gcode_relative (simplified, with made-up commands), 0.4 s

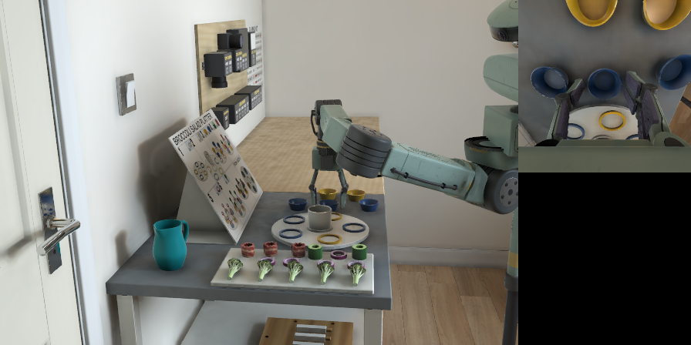R 597 -215 31, 0 0 -100, -99 14 0, 67. Base. Camera 647 1368 545, 9 -96 -26, -100 -8 -3

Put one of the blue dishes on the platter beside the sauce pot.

G91 G1 X0.2 Y-0.1 Z-3.3 A0.0 B0.0 C0.0 S50.0
